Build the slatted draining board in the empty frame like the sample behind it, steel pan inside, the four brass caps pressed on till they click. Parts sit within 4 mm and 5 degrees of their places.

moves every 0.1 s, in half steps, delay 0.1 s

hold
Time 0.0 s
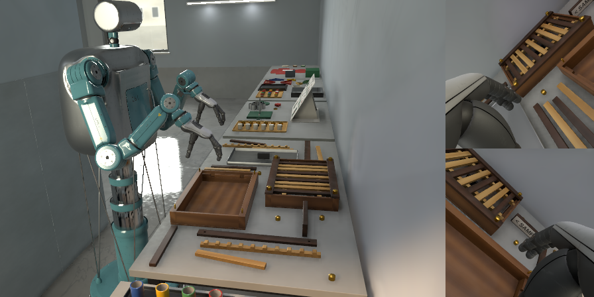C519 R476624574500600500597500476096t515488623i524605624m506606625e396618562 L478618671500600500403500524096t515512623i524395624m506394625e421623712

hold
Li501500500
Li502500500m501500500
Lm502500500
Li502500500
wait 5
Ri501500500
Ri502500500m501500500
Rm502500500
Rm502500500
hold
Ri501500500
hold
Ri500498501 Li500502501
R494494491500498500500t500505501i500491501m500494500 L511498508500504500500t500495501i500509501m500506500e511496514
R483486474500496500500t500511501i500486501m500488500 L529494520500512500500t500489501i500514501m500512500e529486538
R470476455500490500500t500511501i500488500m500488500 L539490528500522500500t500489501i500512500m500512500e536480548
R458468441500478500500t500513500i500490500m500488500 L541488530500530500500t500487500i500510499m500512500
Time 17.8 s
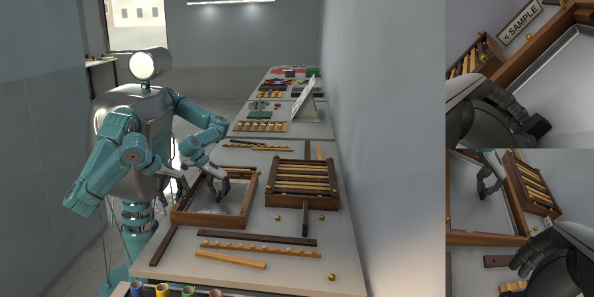C519 R454636511500600500583500555029t515524624i523569626m506569625e386633514 L488669586503600499402503519007t515466624i523443625m507443625e488622659

Lt500501500i500498500m500498500
L500500500t500501500i500498500m500498500
Lt500502500i500497500m500497500
Lt500507500i500493500m500493500
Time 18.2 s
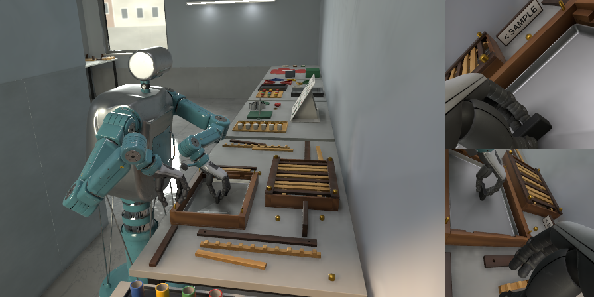C519 R454636511500600500583500555029t515524624i523569626m506569625e386633514 L488669586503600499402503519012t515468624i523440626m506440625e488621659

Lt500506500
Lt500503500
Lm500498500
L500492500
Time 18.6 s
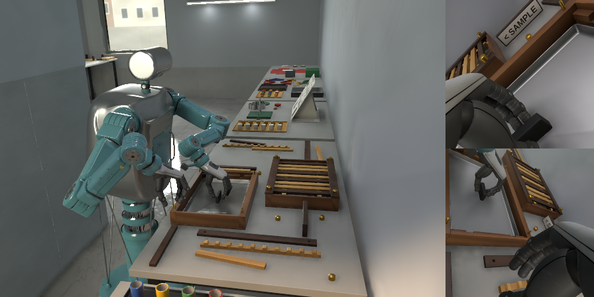C519 R454636511500600500583500555029t515524624i523569626m506569625e386633514 L488669586503600500402503519023t515473624i523434625m507434625e488621659

L500480500
L502464502
L503446507e512468502
L515446529500498500500e527452519
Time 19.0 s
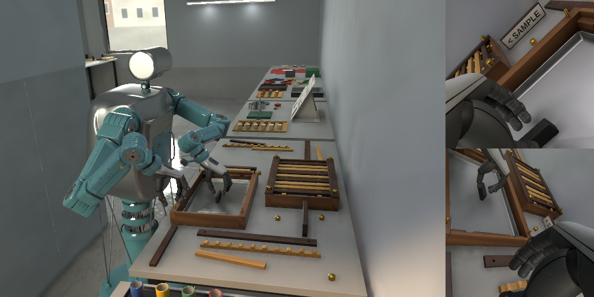C519 R454636511500600500583500555029t515524624i523569626m506569625e386633514 L488660587503600499402503519023t515473624i523434625m507434625e490618660

L531460561500494500500e538454548
L545478584500486500500e542456569
L547492593500478500500e539446573
L548500597502472500500e533442572
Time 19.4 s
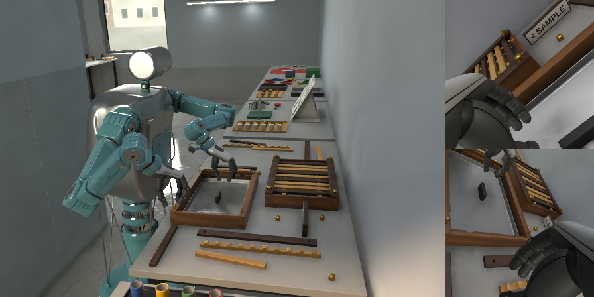C519 R454636511500600500583500555029t515524624i523569626m506569625e385633514 L498656605503600499400503507023t515473624i523434625m507434625e498607673

L548502597502468502500e524458574
L549500595500466502500e517464572
L549502595500466500500e513458572
L549502595502468500500e508462573
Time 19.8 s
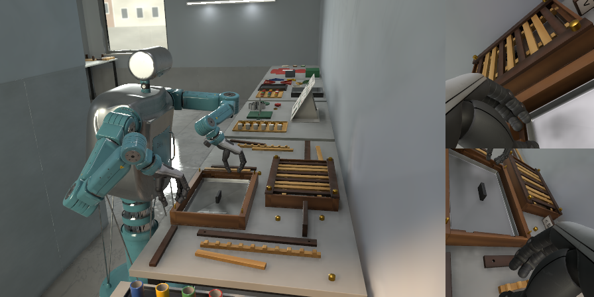C519 R454636511500600500583500555029t515524624i523569626m506569625e386633514 L508656626503600500402503482023t515473624i523434625m507434625e502598689

L550502597502468502500e502480576
L550500597500468502500e497492579
L548502597500466500500e493498576
L549502595502466500500e490500573
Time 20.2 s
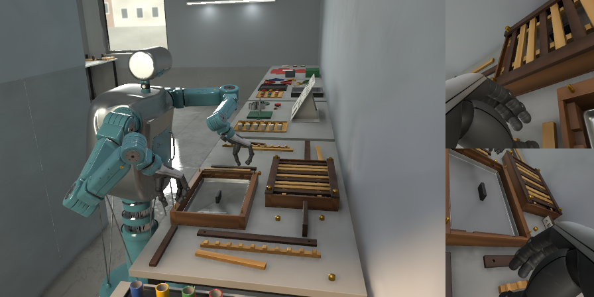C519 R454636511500600500583500555029t515524624i523569626m506569625e386633514 L518657647502600500409502459023t515473624i523434625m507434625e502595706

L549502595502468500500e486498573
L549502595500468500500e482498570
L549502595500468500500e479498565
L549502595500468500500e478500559
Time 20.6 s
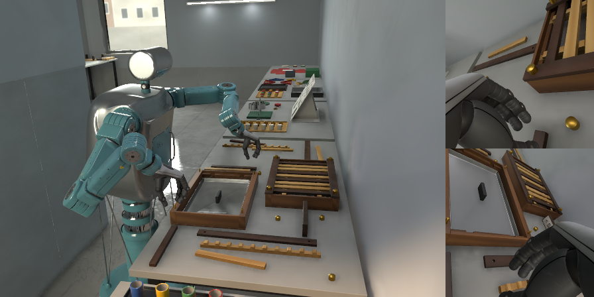C519 R454636511500600500583500555029t515524624i523569626m506569625e386633514 L528657665501600500420501441023t515473624i523434625m507434625e498595721

L548502597500466500500e477500555
L548502597502466500500e479500547
L549500595502468500500e478500543
L549502595500468500500e478500539
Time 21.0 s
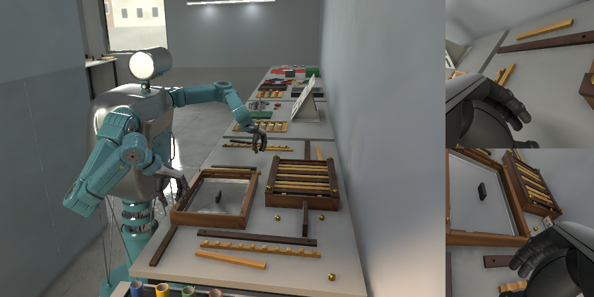C519 R454636511500600500583500555029t515524624i523569626m506569625e386633514 L538657686501600501437501423023t515473624i523434625m507434625e493595732

L548502597500468500500e482500531
L548502597500468500500e485502526
L551500595500468500500e488502518
L549500595500468500500e494502509
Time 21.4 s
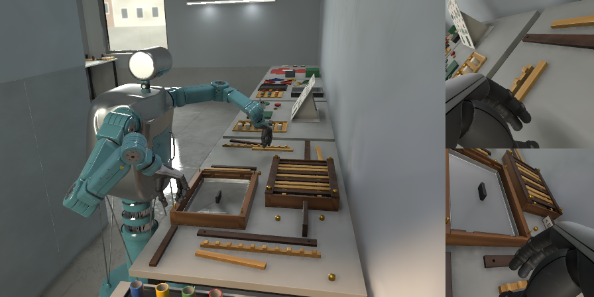C519 R454636511500600500583500555029t515524624i523569626m506569625e386633514 L550658710500600500460500408023t515473624i523434625m507434625e490595737

L549502595500468500500e497502504
L547502593500474498500e502504498
L546502588502480498500
L538500577502488498500
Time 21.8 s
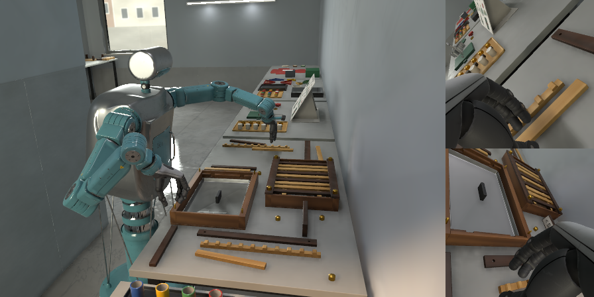C519 R454636511500600500583500555029t515524624i523569626m506569625e386633514 L559658727500600500476500403023t515473624i523434625m507434625e490596737

L529500559500494500500
L519500536
hold
L502500500
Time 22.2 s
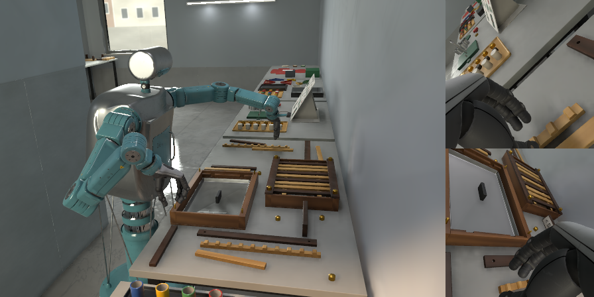C519 R454636511500600500583500555029t515524624i523569626m506569625e386633514 L563658736499600499479499402023t515473624i523434625m507434625e490597736

hold
hold
L480502506t500502500i500498500m500498500
L457504514
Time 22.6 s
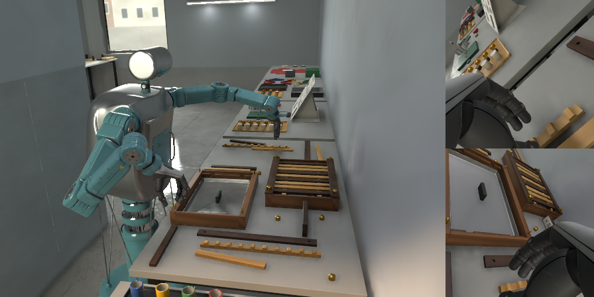C519 R454636511500600500583500555029t515524624i523569626m506569625e386633514 L560658737500600500479500402025t515473624i523433625m507433625e489597738

L432506524
L417506527
L409508529500500500500
L406512531
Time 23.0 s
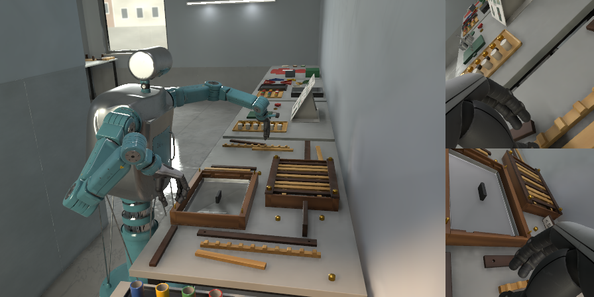C519 R454636511500600500583500555029t515524624i523569626m506569625e386633514 L545660742500600500478500402027t515474624i523432625m507432625e477597752

L415528528500500500500
L433544522
L461550513
L485548505
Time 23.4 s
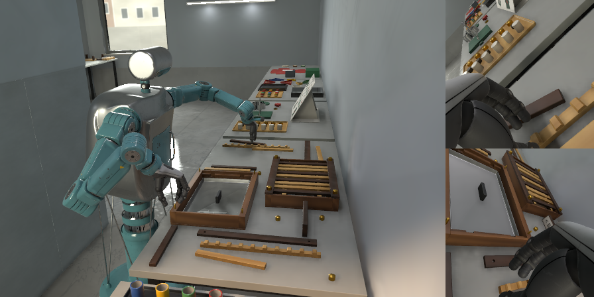C519 R454636511500600500583500555029t515524624i523569626m506569625e386633514 L530669746501600500478500402027t515474624i523432625m507432625e466599760

L496538501
L500526500
hold
L500504498
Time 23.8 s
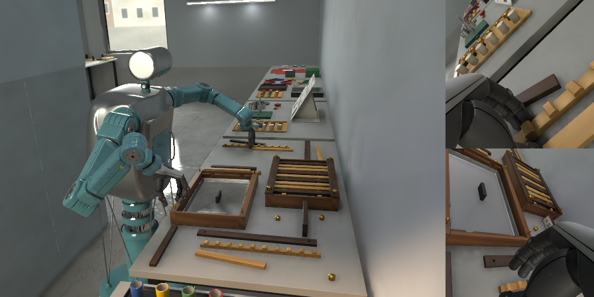C519 R454636511500600500583500555029t515524624i523569626m506569625e386633514 L530673746501600500478500402027t514474624i523432625m507432625e467600759

Lt501501500i501499500
hold
Lt501498501i500503500m500503500
Lt501496501i500505500m500505500
L500504500
Lt501495500i500505500m500505500
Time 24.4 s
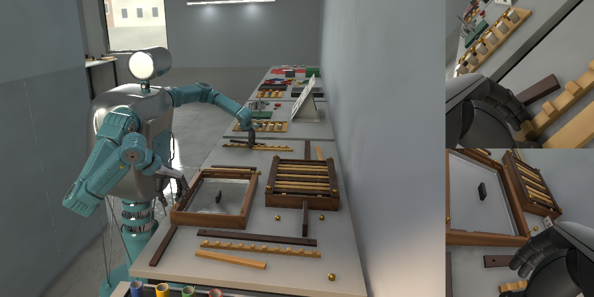C519 R454636511500600500583500555029t515524624i523569626m506569625e385633514 L530673746501600500478500402021t514472625i524436625m507436625e467600759

Lt501494500i500505500m500505500
Lt501493499i500505500m500505500
Lt501492499i500506500m500505500
Lt501497499i500506500m500505500
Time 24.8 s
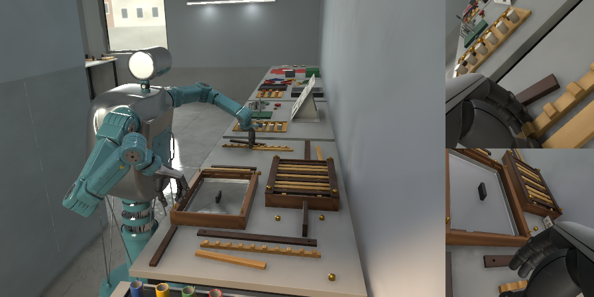C519 R454636511500600500583500555029t515524624i523569626m506569625e386633514 L530673746501600500478500402013t515469625i524441626m507441626e467600759

Lt501494498i499502499m500502499
Lt501488497i499503498m499503498
Lt502481494i498505497m499505497
Lt502481494i499507497m499506497
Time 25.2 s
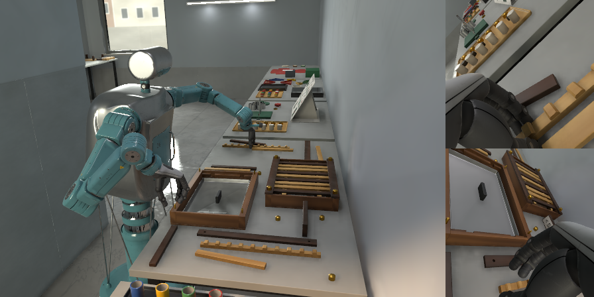C519 R454636511500600500583500555029t515524624i523569626m506569625e386633514 L530673746501600500478500402011t515468624i524442625m506442625e467600759

L500504502
L500500502t502483495m500507497
L500494502
L500486502
L500476500
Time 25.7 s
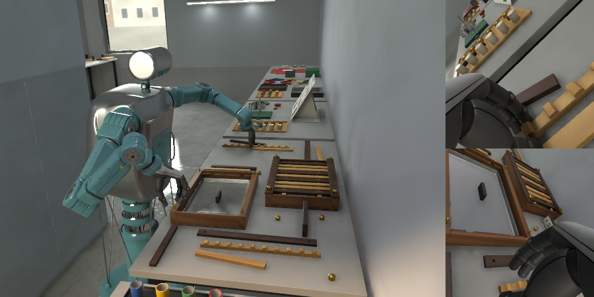C519 R454636511500600500583500555029t515524624i523569626m506569625e386633514 L530672746500600500478500402011t515468624i524442625m506442625e466600759

L500470498
L502468500
L500480500
L500492500e500492500
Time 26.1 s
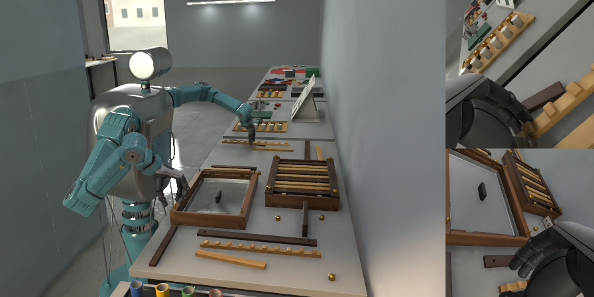C519 R454636511500600500583500555029t515524624i523569626m506569625e386633514 L530666746500600500478500402011t515467624i524442625m507442625e465599760

Le502494498
hold
R502500502 L498500498
R507502516e492496498 L496492481500502500500
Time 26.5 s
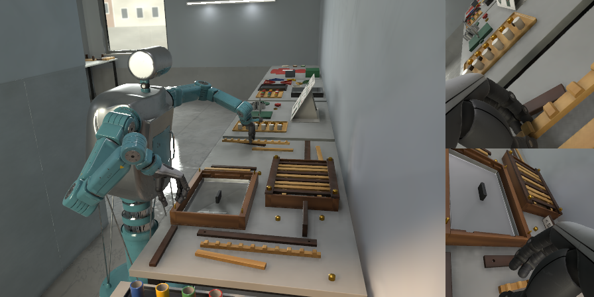C519 R454636512500600500583500555029t515524624i523569626m506569625e385633514 L530666746500600500478500402011t515467624i524442625m507442625e466598760

R512506533e484490497 L489484461500504500500
R518512552e488494500 L484474438500512500500
R524514566 L480470423500522500500
R528514577 L479468417500530500500
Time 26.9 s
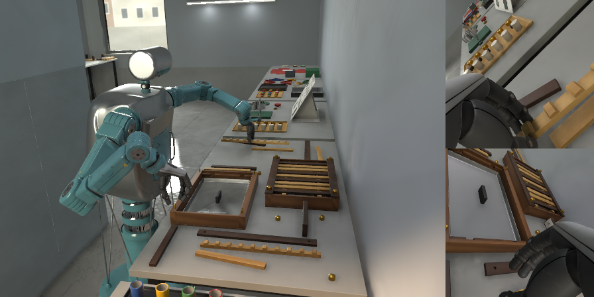C519 R458638522500600500583500555029t515524624i523569626m506569625e384632514 L527661734501600500470501405011t515467624i524442625m507442625e467597759

R531516581 L477468418500534500500
R530514577 L477468418500534500500e519488487
R526512568 L478472416500536502500
R520510553 L478474414500536502500
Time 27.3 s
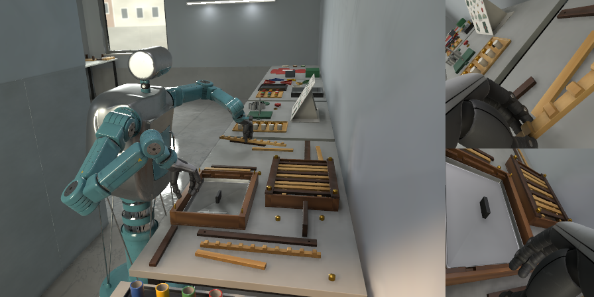C519 R464641538500600500583500555030t515524624i523569626m506569625e387631512 L522654716501600501446501416011t515467624i524442625m507442625e471595756

R515508540 L478478414500536502500
R508504522 L478482414500536500500
L478486412500536500500e539490465
L476490412500536502500e540490463
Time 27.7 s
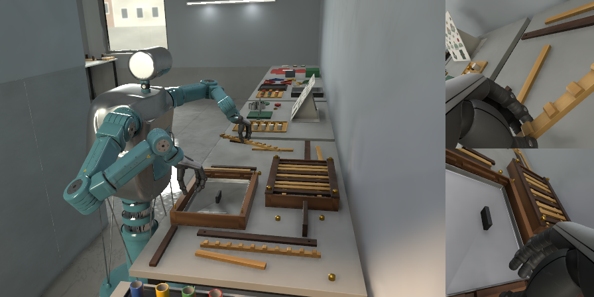C519 R466642544500600500583500555030t515524624i523569626m506569625e388629511 L518650697501600501426501433011t515467624i524442625m507442625e479594750

L476492412498536502500e539492459
L476496412498536502500e542496453
L476498412500536500500e543498447
L476498412500536500500e540498442
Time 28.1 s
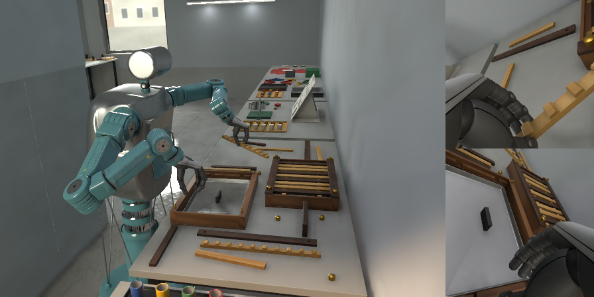C519 R466642544500600500583500555030t515524624i523569626m506569625e388630511 L512649678500600501410501456011t515467624i524442625m507442625e488593739

L476496412498536500500e536496442
L476500414500536502500e535498437
L478500412500536502500i498508497m499508496e533498437
L478498412498536500500e527498434
